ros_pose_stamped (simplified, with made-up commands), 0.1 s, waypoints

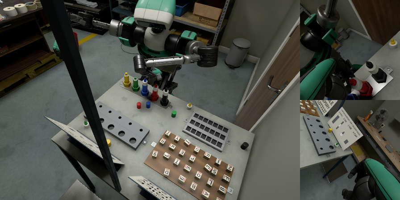R 548 -309 1062, 0 0 -100, 90 43 0, 17, tips 15 24 124, 15 69 125, 6 43 74, -10 40 66, -22 39 60. L 423 140 967, -1 0 -100, 96 -29 -1, 1, tips 5 -42 120, 24 -62 126, 6 -55 123, -10 -43 56, -22 -42 51. Base. Camera 1084 399 1639, -61 -26 -75, -43 90 3
right_pose: {position: {x: 0.5479, y: -0.3095, z: 1.0624}, orientation: {x: -0.535, y: -0.845, z: -0.002, w: 0.000}}
right_gripper: {position: 0.0168}
right_thumb: {thumb_x: 0.0151, thumb_y: 0.0245, thumb_z: 0.1245}
right_index: {index_x: 0.0155, index_y: 0.0692, index_z: 0.1254}
right_middle: {middle_x: 0.0061, middle_y: 0.0435, middle_z: 0.0743}
right_ring: {ring_x: -0.0102, ring_y: 0.0401, ring_z: 0.0658}
right_little: {little_x: -0.0217, little_y: 0.0387, little_z: 0.0597}
left_pose: {position: {x: 0.4229, y: 0.1403, z: 0.9670}, orientation: {x: -0.802, y: -0.597, z: 0.001, w: 0.003}}
left_gripper: {position: 0.0014}
left_thumb: {thumb_x: 0.0052, thumb_y: -0.0418, thumb_z: 0.1203}
left_index: {index_x: 0.0242, index_y: -0.0615, index_z: 0.1257}
left_middle: {middle_x: 0.0064, middle_y: -0.0548, middle_z: 0.1233}
left_ring: {ring_x: -0.0101, ring_y: -0.0433, ring_z: 0.0558}
left_little: {little_x: -0.0218, little_y: -0.0418, little_z: 0.0511}
base: {forward: 0.0000, left: 0.0000, turn_left: 0.000}

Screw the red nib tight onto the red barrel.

right_pose: {position: {x: 0.5490, y: -0.3086, z: 1.0622}, orientation: {x: -0.537, y: -0.843, z: -0.001, w: 0.000}}
right_gripper: {position: 0.0170}
right_thumb: {thumb_x: 0.0152, thumb_y: 0.0242, thumb_z: 0.1245}
right_index: {index_x: 0.0154, index_y: 0.0690, index_z: 0.1253}
right_middle: {middle_x: 0.0064, middle_y: 0.0436, middle_z: 0.0746}
right_ring: {ring_x: -0.0103, ring_y: 0.0403, ring_z: 0.0654}
right_little: {little_x: -0.0214, little_y: 0.0387, little_z: 0.0597}
left_pose: {position: {x: 0.4258, y: 0.1433, z: 0.9656}, orientation: {x: -0.799, y: -0.601, z: -0.001, w: 0.002}}
left_gripper: {position: 0.0055}
left_thumb: {thumb_x: 0.0152, thumb_y: -0.0358, thumb_z: 0.1233}
left_index: {index_x: 0.0232, index_y: -0.0575, index_z: 0.1247}
left_middle: {middle_x: 0.0063, middle_y: -0.0565, middle_z: 0.1242}
left_ring: {ring_x: -0.0101, ring_y: -0.0423, ring_z: 0.0568}
left_little: {little_x: -0.0211, little_y: -0.0409, little_z: 0.0520}
base: {forward: 0.0000, left: 0.0007, turn_left: 0.000}
